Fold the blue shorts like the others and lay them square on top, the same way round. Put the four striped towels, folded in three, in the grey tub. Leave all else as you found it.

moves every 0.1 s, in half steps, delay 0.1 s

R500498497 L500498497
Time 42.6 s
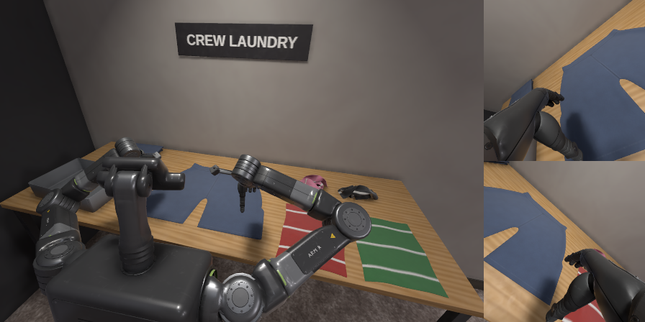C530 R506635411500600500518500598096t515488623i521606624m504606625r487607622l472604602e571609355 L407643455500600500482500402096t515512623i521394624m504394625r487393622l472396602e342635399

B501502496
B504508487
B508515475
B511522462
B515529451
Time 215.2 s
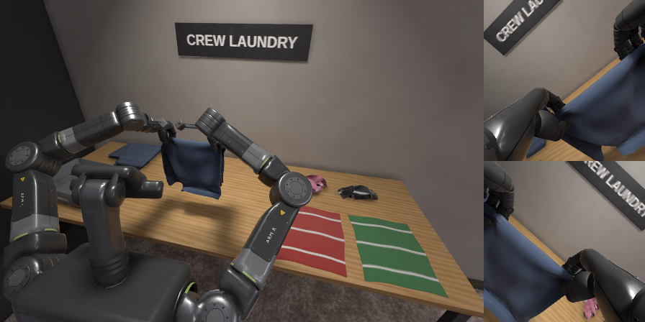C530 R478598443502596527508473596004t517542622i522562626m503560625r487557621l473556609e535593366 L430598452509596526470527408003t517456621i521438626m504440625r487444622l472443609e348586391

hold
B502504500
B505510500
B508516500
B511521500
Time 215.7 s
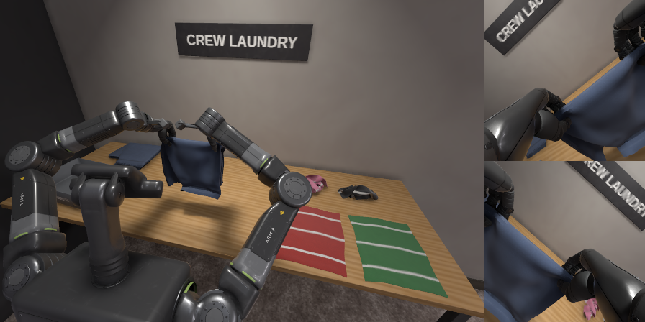C530 R477598444502596527508473596004t517542622i522562626m503560625r487557621l473556609e533593368 L429598453508596526470527409003t517456621i521438626m504440625r487444622l472443609e347586393

B514527500
B517533499
R497496497 B520538499
B522543499
B524547500
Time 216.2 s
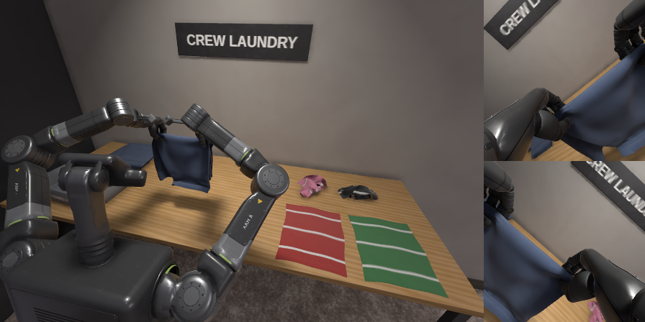C530 R463598455502596527508473596004t517542622i522562626m503560625r487557621l473556609e519593379 L415598465509596526470527409003t517456621i521438626m504440625r487444622l472443609e333586404

B526550500
B528553499
B530557499
B531560499
B532562499
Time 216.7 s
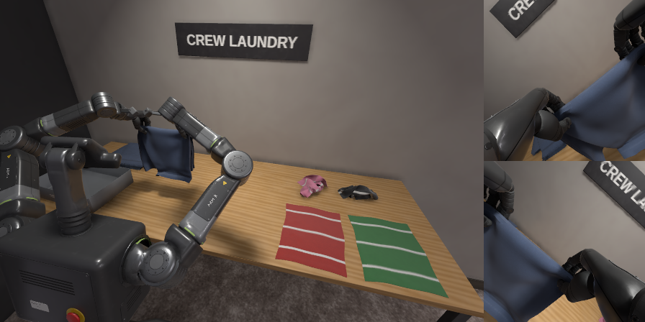C530 R439598475502596527508473596004t517542622i522562626m503560625r487557621l473556609e495593399 L391598485509596526470527409003t517456621i521438626m504440625r487444622l472443609e309586424

B532562500
B533563500
B533564499
B533564499
B532563499
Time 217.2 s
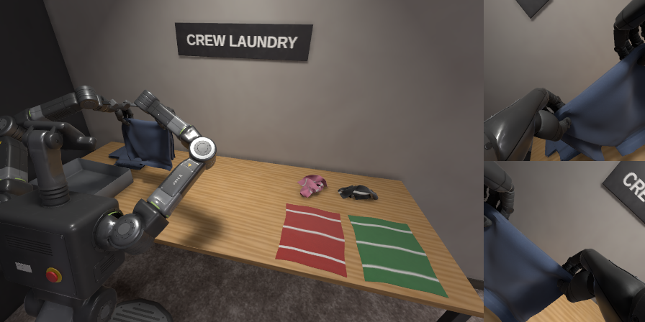C530 R409598500502596527508473596004t517542622i522562626m503560625r487557621l473556609e465593423 L361598510509596526470527409003t517456621i521438626m504440625r487444622l472443609e279586449

B532562499
B531559499
B530557500
B528554500
B526551499
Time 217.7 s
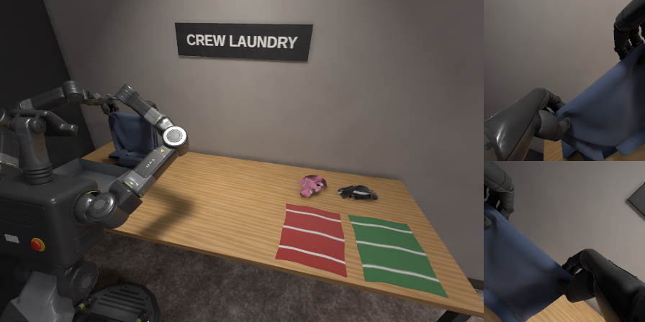C530 R380598524502596527509473596004t517542622i522562626m503560625r487557621l473556609e436593447 L332599534509596526469527409003t517456621i521438626m504440625r487444622l472443609e250586473

B524546499
B522542499
B519537500
B516532500
B514527500
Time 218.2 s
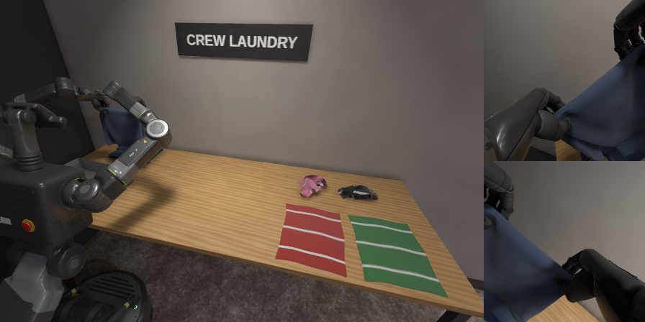C530 R359598542502596527509473596004t517542622i522562626m503560625r487557621l473556609e415593464 L311599552509596526469527409003t517456621i521438626m504440625r487444622l472443609e229586491

B511522499
B508515500
B505509500
hold
hold
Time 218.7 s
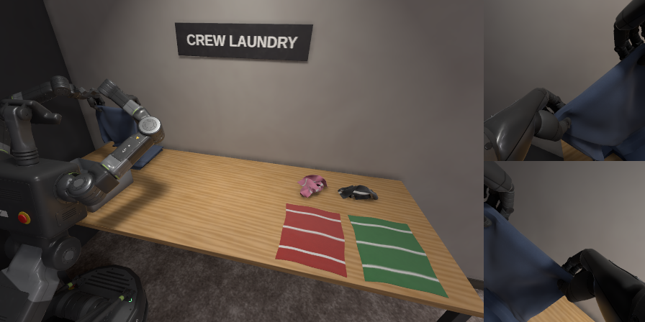C530 R349598549502596527509473596004t517542622i522562626m503560625r487557621l473556609e406593472 L302599559509596526469527409003t517456621i521438626m504440625r487444622l472443609e220586499

hold
hold
hold
hold
hold
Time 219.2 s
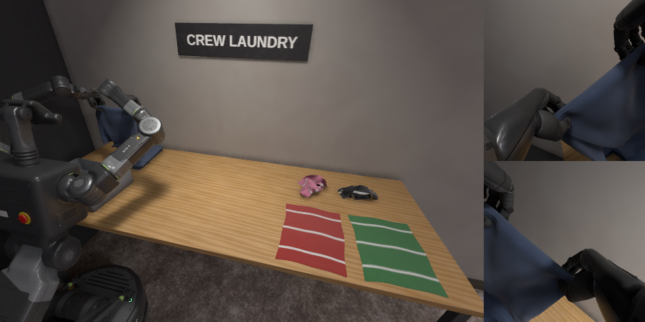C530 R350598549502596527509473596004t517542622i522562626m503560625r487557621l473556609e406593472 L302598559509596526469527409003t517456621i521438626m504440625r487444622l472443609e220586499

hold
hold
hold
R500498497
hold
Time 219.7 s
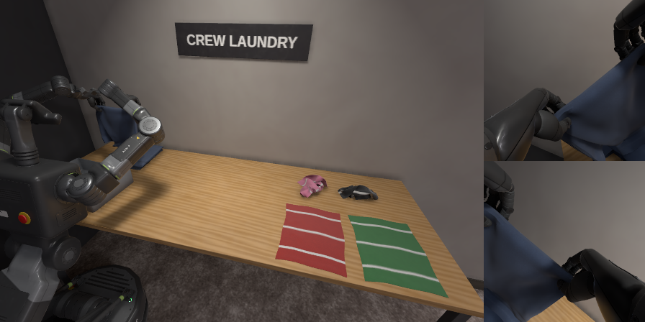C530 R350598549502596527509473596004t517542622i522562626m503560625r487557621l473556609e406593472 L302598559509596526469527409003t517456621i521438626m504440625r487444622l472443609e220586499

hold
hold
L500498497
hold
hold
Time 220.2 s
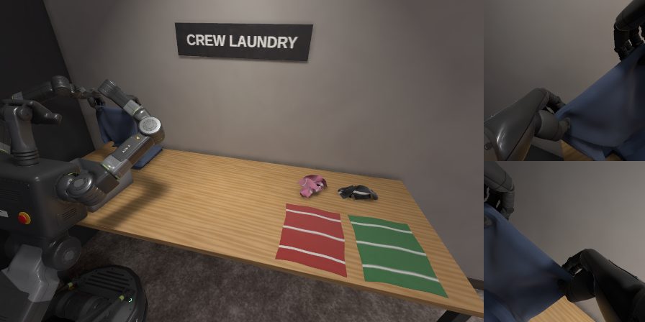C530 R350599549502596527509473596004t517542622i522562626m503560625r487557621l473556609e406593472 L302599559509596526469527409003t517456621i521438626m504440625r487444622l472443609e220586499

hold
hold
hold
hold
R500504494500500500500 L500504494
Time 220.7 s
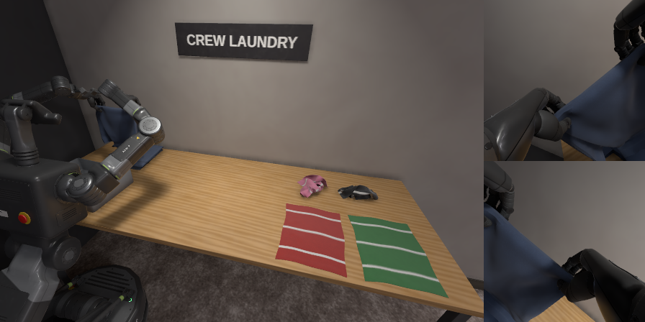C530 R350599549502596527509473596004t517542622i522562626m503560625r487557621l473556609e406593472 L302599559509596526469527409003t517456621i521438626m504440625r487444622l472443609e220586499

R498512493 L497512492499500502500
R497522492497500500500 L495522490497500500500
R497530492496500502500 L495530490496498502500
R495540493496498502500 L494538492494498500500
R495546493496498502500 L494544492494498500500
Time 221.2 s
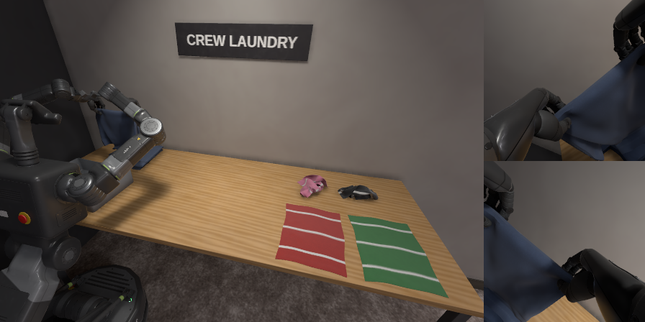C530 R349603548502597525509475596004t517542622i522562626m503560625r487557621l473556609e407595472 L301603558509597524469525408003t517456621i521438626m504440625r487444622l472443609e218588499

R497546495494498500500 L492546493496500502500
R495546496 L495546496496500502500
R497544497496500502500 L497544497e492514503
R500542500 L499540502497500500500e495512503
R503538508497500500500 L502538507497500500500
